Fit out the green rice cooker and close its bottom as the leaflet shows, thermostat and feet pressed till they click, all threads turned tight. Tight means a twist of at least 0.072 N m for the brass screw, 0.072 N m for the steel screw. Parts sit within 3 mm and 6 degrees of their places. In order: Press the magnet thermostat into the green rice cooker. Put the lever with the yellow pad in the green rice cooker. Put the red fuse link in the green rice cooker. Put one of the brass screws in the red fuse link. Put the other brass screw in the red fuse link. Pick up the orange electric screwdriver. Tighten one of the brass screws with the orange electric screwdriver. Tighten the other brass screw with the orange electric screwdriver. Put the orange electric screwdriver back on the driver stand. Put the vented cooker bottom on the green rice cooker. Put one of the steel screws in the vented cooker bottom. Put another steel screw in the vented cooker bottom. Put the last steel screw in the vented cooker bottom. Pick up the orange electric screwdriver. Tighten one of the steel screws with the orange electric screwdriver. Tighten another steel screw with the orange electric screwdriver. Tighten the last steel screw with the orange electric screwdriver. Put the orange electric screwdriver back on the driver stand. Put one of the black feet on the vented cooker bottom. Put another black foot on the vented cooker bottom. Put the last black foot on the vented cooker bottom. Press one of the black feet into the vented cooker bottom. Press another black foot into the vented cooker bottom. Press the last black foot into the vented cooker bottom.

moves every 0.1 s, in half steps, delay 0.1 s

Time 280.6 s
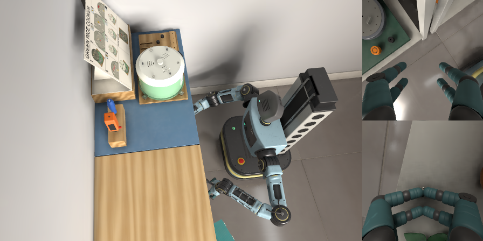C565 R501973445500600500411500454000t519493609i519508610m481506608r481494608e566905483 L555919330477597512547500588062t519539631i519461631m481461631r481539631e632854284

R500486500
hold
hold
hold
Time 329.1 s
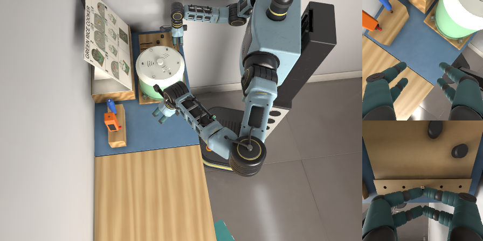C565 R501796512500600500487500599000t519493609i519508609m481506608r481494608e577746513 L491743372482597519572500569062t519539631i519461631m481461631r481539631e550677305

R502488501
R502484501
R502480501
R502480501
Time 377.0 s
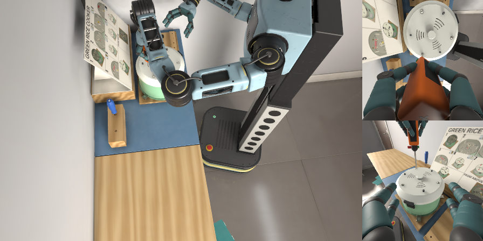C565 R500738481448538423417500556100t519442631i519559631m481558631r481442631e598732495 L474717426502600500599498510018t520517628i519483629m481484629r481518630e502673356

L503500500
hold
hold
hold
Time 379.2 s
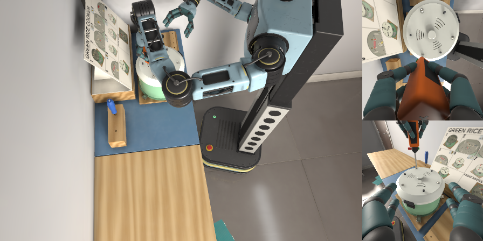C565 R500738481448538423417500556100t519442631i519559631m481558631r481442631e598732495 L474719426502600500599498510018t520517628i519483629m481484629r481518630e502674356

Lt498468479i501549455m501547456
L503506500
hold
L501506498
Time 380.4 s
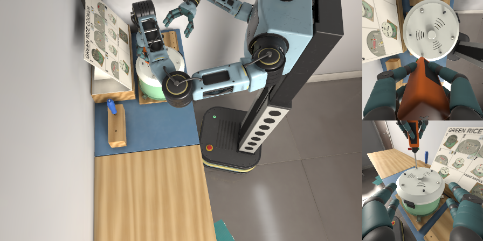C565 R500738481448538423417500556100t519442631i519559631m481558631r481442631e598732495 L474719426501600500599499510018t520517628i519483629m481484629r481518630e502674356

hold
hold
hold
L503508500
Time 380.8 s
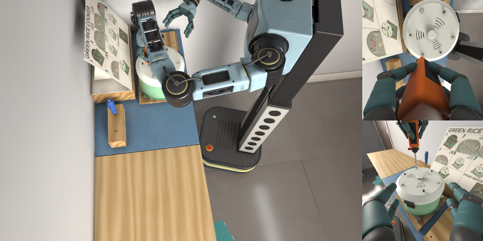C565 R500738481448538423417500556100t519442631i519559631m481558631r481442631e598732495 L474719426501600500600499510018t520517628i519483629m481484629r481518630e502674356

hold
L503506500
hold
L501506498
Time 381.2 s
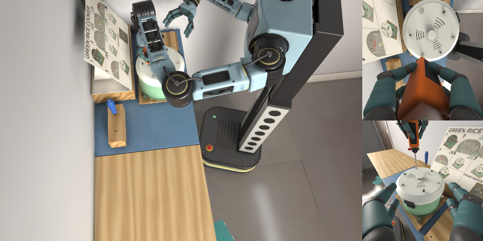C565 R500738481448538423417500556100t519442631i519559631m481558631r481442631e598732495 L474719426501600500600499510018t520517628i519483629m481484629r481518630e502674356

hold
hold
L503508500
hold
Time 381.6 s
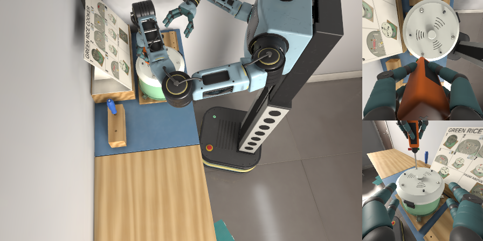C565 R500738481448538423417500556100t519442631i519559631m481558631r481442631e598732495 L474719426502600500600498510018t520517628i519483629m481484629r481518630e502674356

hold
hold
hold
hold
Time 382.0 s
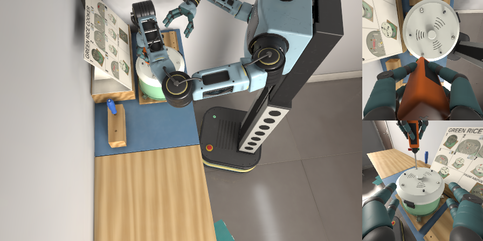C565 R500738481448538423417500556100t519442631i519559631m481558631r481442631e598732495 L474719426501600500599499510018t520517628i519483629m481484629r481518630e502674356

hold
hold
hold
hold
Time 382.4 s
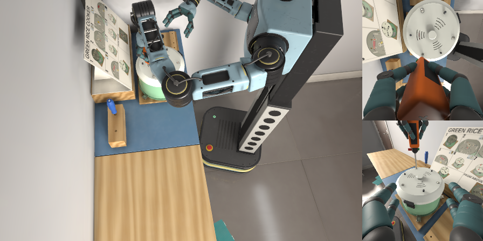C565 R500738481448538423417500556100t519442631i519559631m481558631r481442631e598732495 L473719426502600500599498511018t520517628i519483629m481484629r481518630e502674356

hold
hold
hold
L502508497
hold
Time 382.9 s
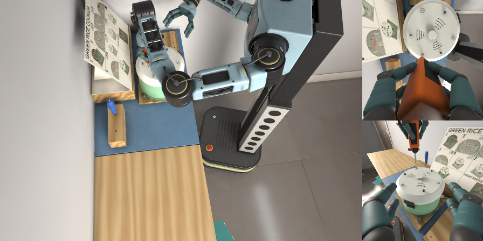C565 R500738481448538423417500556100t519442631i519559631m481558631r481442631e598732495 L474719426501600500599499511018t520517628i519483629m481484629r481518630e502674356

L502506497
hold
hold
L503508500500504500500
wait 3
L501490498
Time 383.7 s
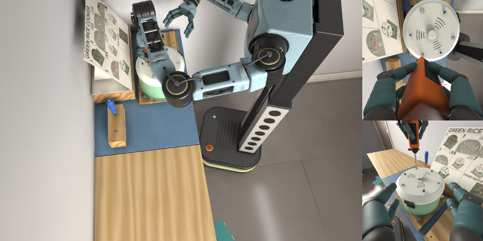C565 R500738481448538423417500556100t519442631i519559631m481558631r481442631e598732495 L474719426501600500599499510018t520517628i519483629m481484629r481518630e502674356

L499476494
L486470475500496500500
L469468451500486500500
L451482425500478500500
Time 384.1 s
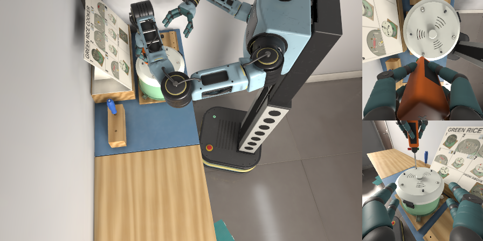C565 R499738482448538423417500556100t519442631i519559631m481558631r481442631e598732495 L472718425502600500599498511018t520517628i519483629m481484629r481518630e502674356

L440514405500472500500
L431540398500468500500
L425548396499466502500
L425550396499466502500e513506465
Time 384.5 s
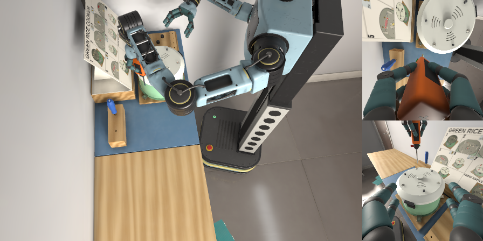C565 R500738481448538423417500556100t519442631i519559631m481558631r481442631e598732495 L463720410502600500596498526018t520517628i519483629m481484629r481518630e504674349

L427550396499466502500
L427550396499466502500
L427550393499464502500
L426550394499464502500
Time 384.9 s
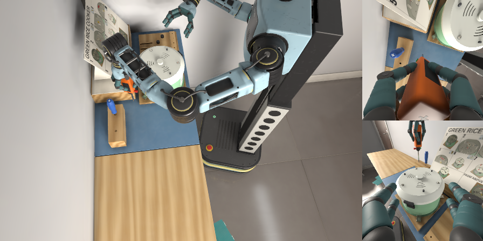C565 R500738481448538423417500556100t519442631i519559631m481558631r481442631e598732495 L450728394502600500590498544018t520517628i519483629m481484629r481518630e506675343

L426550394499464502500
L430548400499466502500
L435544406498470503500
L448536422498474503500
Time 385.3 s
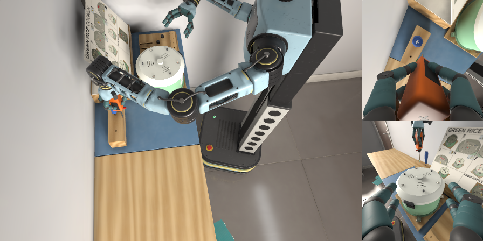C565 R500738481448538423417500556100t519442631i519559631m481558631r481442631e598732495 L438737378503600501580497560018t520517628i519483629m481484629r481518630e507677344

L462526440499480502500
L477516464499488502500
hold
hold
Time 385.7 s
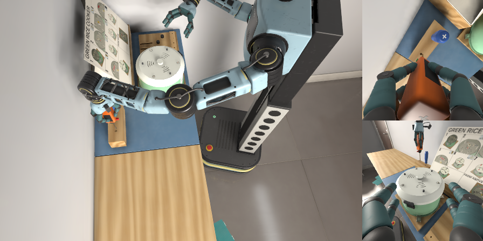C565 R500738481448538423417500556100t519442631i519559631m481558631r481442631e598732495 L432741368502600501573498568018t520517628i519483629m481484629r481518630e505678348

hold
hold
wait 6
L505494504
hold
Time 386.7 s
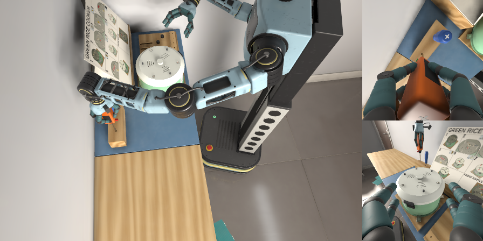C565 R500738481448538423417500556100t519442631i519559631m481558631r481442631e598732495 L432742368502600500573499568018t520517628i519483629m481484629r481518630e505678349

hold
L503494502
hold
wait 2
L505508496499498502500
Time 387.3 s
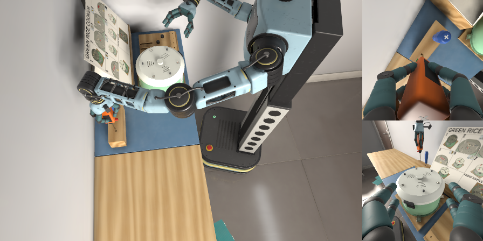C565 R500738481448538423417500556100t519442631i519559631m481558631r481442631e598732495 L432741368502600500573499568018t520517628i519483629m481484629r481518630e505678349

L506522495497496500500
L506542495
L507554497
L506564499
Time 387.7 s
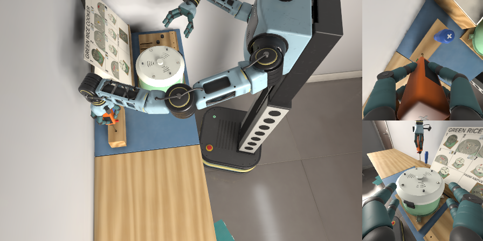C565 R500738481448538423417500556100t519442631i519559631m481558631r481442631e598732495 L432745368502600499572499569018t520517628i519483629m481484629r481518630e505680350

L506570499
L504562501
L504552501499500502500
L504532501
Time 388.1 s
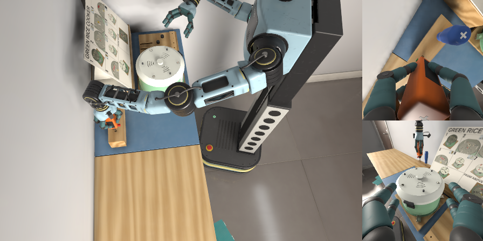C565 R500738481448538423417500556100t519442631i519559631m481558631r481442631e598732495 L432755368502600499572499570018t520517628i519483629m481484629r481518630e505684354

hold
hold
hold
hold
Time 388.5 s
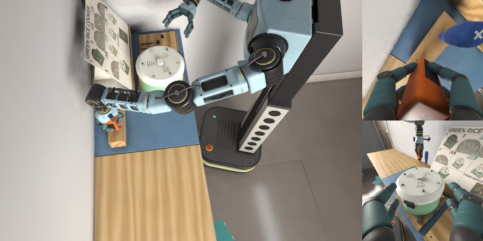C565 R500738481448538423417500556100t519442631i519559631m481558631r481442631e598732495 L432760368501600499572500570018t520517628i519483629m481484629r481518630e505686356

L506498499t499474485i500542470m500540470r500458470
Lt500490496i500517493m500516493r500483493
Lt500501500i500499500m500499500r500501500
Lt500503500i500497500m500497500r500503500
Lt499504500i500496500m500496500r500505500
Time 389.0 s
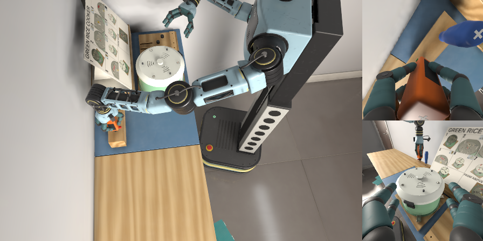C565 R500738481448538423417500556100t519442631i519559631m481558631r481442631e598732495 L432760368501600499572500570022t520519628i519481630m481482630r481520630e505686356

Lt499519502i500481501m500480501r500519501
Lt499523502i500477500m500476500r500522500
Lt499518502i500482501m500480501r500515501
Lt499505501i500493500m500492500r500506500
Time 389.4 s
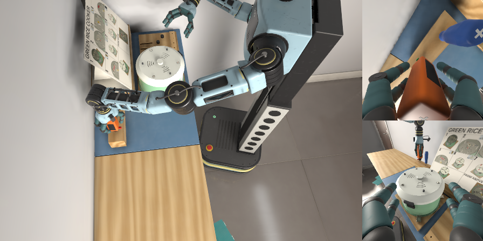C565 R500738481448538423417500556100t519442631i519559631m481558631r481442631e598732495 L432760367501600499572500570058t520538630i519464631m481464631r481537631e505686356

Lm500499500
hold
hold
Lm500501500
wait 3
Rt500497500i500502500m500502500r500497500
Rt500495500i500505500m500505500r500495500
Rt500493500i500507500m500507500r500493500
Rr500494500
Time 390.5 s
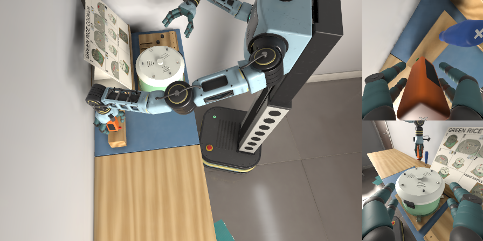C565 R500738481448538423417500556107t519438631i519562631m481561631r481439631e598732495 L432760368501600499572500570063t519539631i519460631m481460631r481540631e505686356

Rt500497500
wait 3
L504480501
L503460502
L503428500e498468469
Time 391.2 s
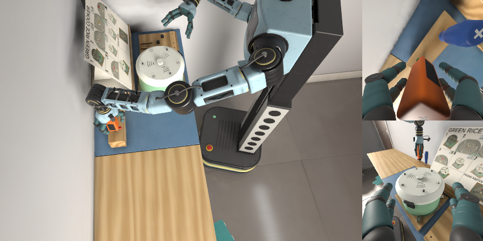C565 R500738481448538423417500556112t519434631i519566631m481566631r481434631e598732495 L432759368501600499572500570063t519539631i519460631m481461631r481540631e505686356

L503402500e497456463
L506380499
L507370500503500500500
L521368495510502507500
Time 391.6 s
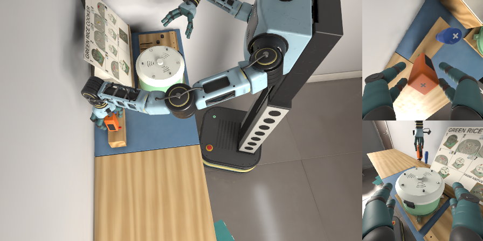C565 R500738481448538423417500556112t519434631i519566631m481566631r481434631e598732495 L432746368501600499572500570063t519539631i519460631m481461631r481540631e505680349

L536374491519506514500
L551384488526508522500
L560392482533510526500
L565398483536510529500
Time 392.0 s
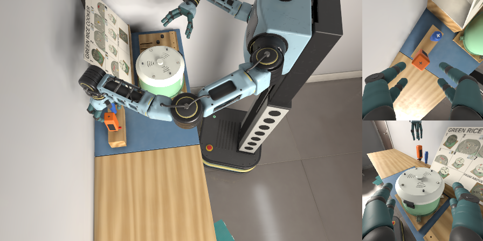C565 R500738481448538423417500556112t519434631i519566631m481566631r481434631e598732495 L435727367494600506573500568063t519539631i519460631m481461631r481540631e510674336

L566400484538510530500
L565404485536510529500
L561408487534510527500
L553424489528508523500
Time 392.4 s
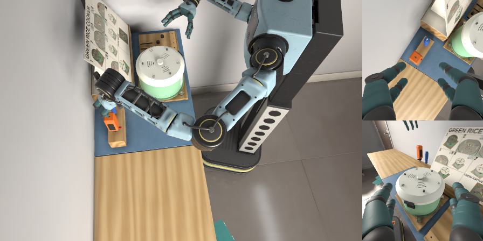C565 R500738481448538423417500556112t519434631i519566631m481566631r481434631e598732495 L445711365479594525577500564063t519539631i519460631m481461631r481540631e525671318

L539442491521506518500
L525464496515504511500
L513480499
hold
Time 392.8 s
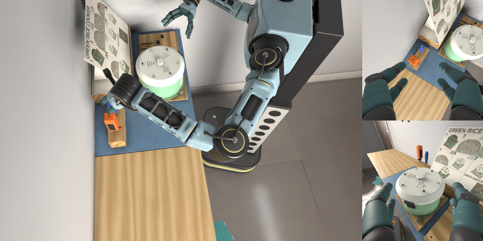C565 R500738481448538423417500556112t519434631i519566631m481566631r481434631e598732495 L451701363470587538579501561063t519539631i519460631m481461631r481540631e536668310

hold
hold
hold
R503504502 L504502501
R503516502e496516495 L503514502e500510500
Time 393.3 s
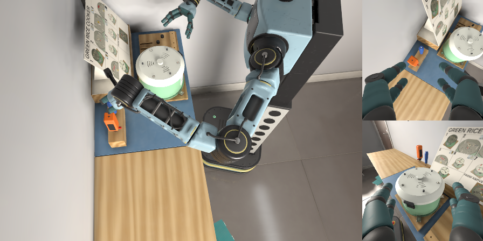C565 R500738481448538423417500556112t519434631i519566631m481566631r481434631e598732495 L452700363470587540579500561063t519539631i519460631m481461631r481540631e537667310

R502534501e496534495 L502534501e500528500
R502552501e496550495 L502552501e500546500
R502566501e500556497 L502566501e500558500
R502566501e500558500 L503564502e500560500
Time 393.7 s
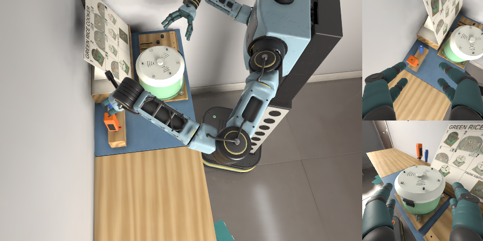C565 R500742481448538423417500556112t519434631i519566631m481566631r481434631e598736495 L452704363470587540579500561063t519539631i519460631m481461631r481540631e537671310

R504562501e500558500 L503562502e500560500
R504558501e499558502 L503556502e499558502
R503552502e497558500 L503550502e497558500
R502538501e496554502 L502538501e496552502
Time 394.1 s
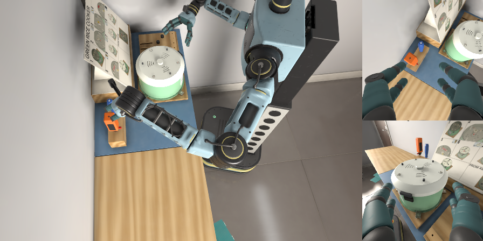C565 R500752481448538423417500556112t519434631i519566631m481566631r481434631e598745494 L452715363470587540579500561063t519539631i519460631m481461631r481540631e537680310

hold
hold
hold
hold
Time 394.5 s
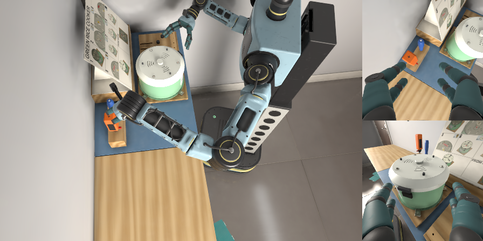C565 R500757481448538423417500556112t519434631i519566631m481566631r481434631e598751495 L451720363470587540579500561063t519539631i519460631m481461631r481540631e537686310

R486494505504500498500t500503500i500497500m500496500r500504500
R467484508509500494500t500511500i500489500m500489500r500511500
R436470513515498489500t500512500i500489500m500488500r500512500
R408458518521498485500t500511500i500489500m500489500r500512500
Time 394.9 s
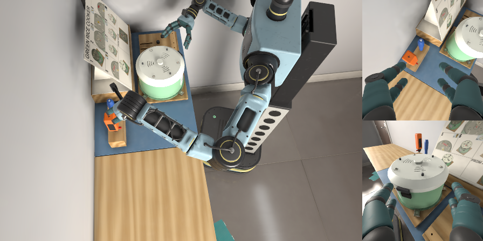C565 R498756481449540424417500556108t519438631i519563632m481562631r481438631e596752496 L452720363470587540579500561063t519539631i519460631m481461631r481540631e537686310

R386456521527500483500t500511500i500490500m500489500r500511500
R372460523531500481500t500512500i500490500m500489500r500511500
R365476526531500481500t500511500i500490500m500489500r500511500 L504498501
R364494527532500479500t500511500i500490500m500489500r500511500
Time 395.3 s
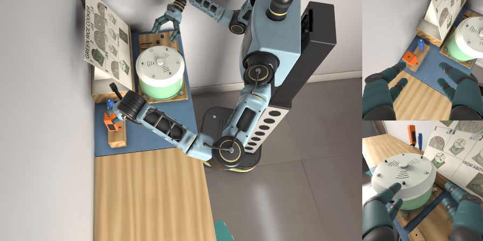C565 R482751484454553429416500554080t519453631i519550632m481548632r481451631e577748505 L451720363470587540579500561063t519539631i519460631m481461631r481540631e536686310

R370524527531502481500t500512500i500490500m500489500r500511500
R382552523533502482500t500512500i500490500m500489500r500511500
R411586517528502486500t500512500i500489500m500488500r500512500
R440610511524500488500t500505500i500489500m500489500r500511500
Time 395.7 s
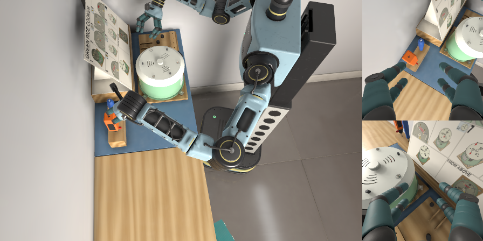C565 R461753488462569438416501554055t519467631i519538632m481536632r481464631e555737509 L452720363470587540579500561063t519539631i519460631m481461631r481540631e537686310

R469626505520500490500t500504500i500490500m500495500r500505500
R489628502517500493500m500495500r500505500
R500612500514500495500t500503499i500496499m500496499r500504499
R503588500511502495500t500501499m500498499r500502499
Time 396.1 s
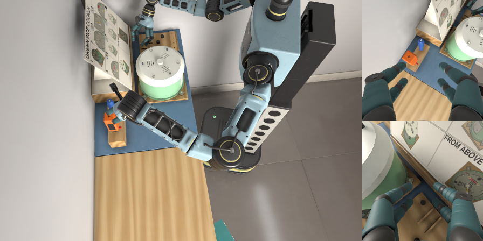C565 R453771489467578447416501554037t519474631i519527632m481527632r481473631e547732507 L452720363470587540579500561063t519539631i519460631m481461631r481540631e537686310

R503554500r500501500
hold
R503510500
hold
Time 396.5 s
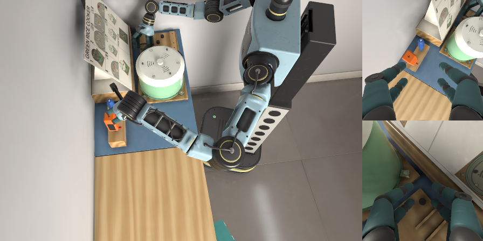C565 R453783489468581450416500554034t519475630i519525631m481525631r481475631e546731505 L452720363470587540579500561063t519539631i519460631m481461631r481540631e537686310

Rt500500501
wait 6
R503498502
hold
hold
R503516502
R503532502
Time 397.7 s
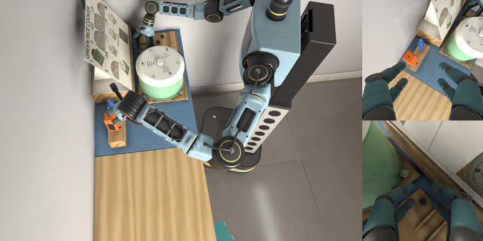C565 R453783489468581451416500554034t519475631i519525631m481525631r481475631e546731505 L452720363470587540579500561063t519539631i519460631m481461631r481540631e537686310

R503546502500498500500
R503546502
R504534501
hold
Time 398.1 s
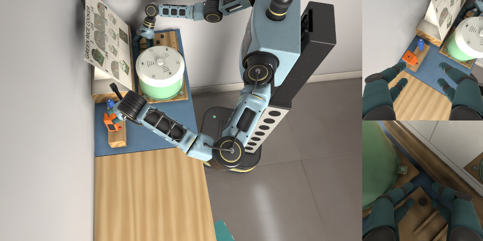C565 R453789489469581450416500554034t519475631i519525631m481525631r481475631e545730504 L452720363470587540579500561063t519539631i519460631m481461631r481540631e537686310

hold
R503502502t500506500i500495500m500496500r500505500
hold
Rt500506499m500496500r500506499
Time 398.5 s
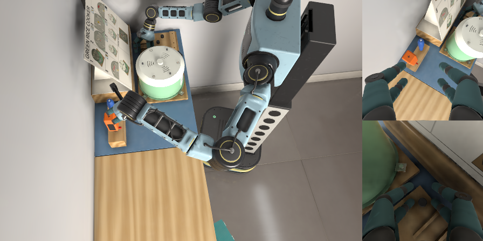C565 R453791489469581450415500553033t519476631i519525631m481525631r481476631e544730504 L452720363470587540579500561063t519539631i519460631m481461631r481540631e537686310

Rt500506499i500495500m500496500r500506499
Rt500505500i500496500m500496500r500505500
Rt500504500i500496500m500496500r500504500
Rt500504500i500496500m500496500r500504500
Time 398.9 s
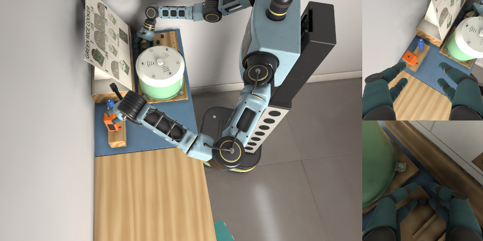C565 R453792489469581450416500554019t519484631i519519631m481520631r481482631e544730504 L452720363470587540579500561063t519539631i519460631m481461631r481540631e537686310

Rt500505500i500496500m500496500r500505500
Ri500496500m500496500
Rt500504500i500496500m500501500r500499500
Rt500505500i500496500r500499500
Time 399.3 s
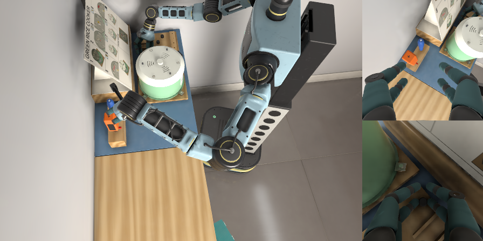C565 R453791489469581450416500554008t519489631i519514631m481517631r481485631e544730504 L452720363470587540579500561063t519539631i519460631m481461631r481540631e537686310

Rt500505500i500496500
Rt500505500i500496500
Rt500503500i500496500
Ri500496500
Ri500499500m500499500r500502500
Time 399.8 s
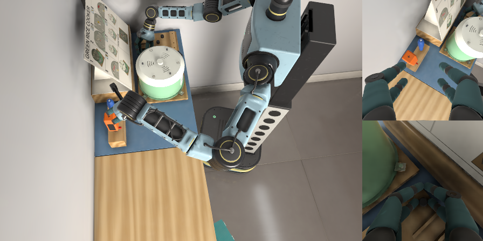C565 R453792489469581450416500554000t519495631i519509631m481518631r481484631e544730504 L452720363470587540579500561063t519539631i519460631m481461631r481540631e537686310

Rt500505498i500494497m500493498r500507498
Rt500504498i500495497m500494498r500506498
Ri500496498m500495499
Rm500496499
hold
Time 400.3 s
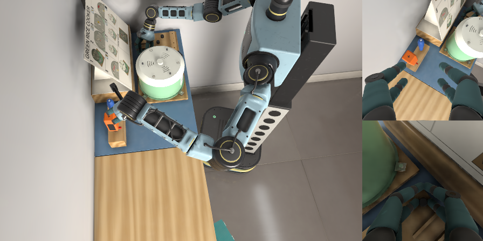C565 R453792489469581450416500554000t519496631i519509631m481517631r481486631e544730504 L452720363470587540579500561063t519539631i519460631m481461631r481540631e537686310

hold
R503482500
R503462500
R505430496
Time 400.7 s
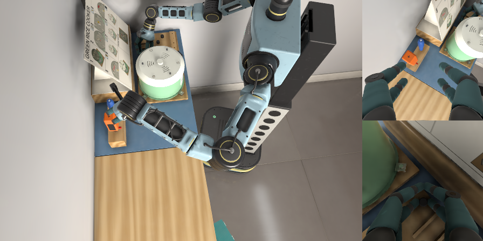C565 R453791489469581450416500554000t519496631i519509631m481517631r481486631e544730504 L452720363470587540579500561063t519539631i519460631m481461631r481540631e537686310

R510404490
R518386479500502500500t500502499
R522376469
R527372463
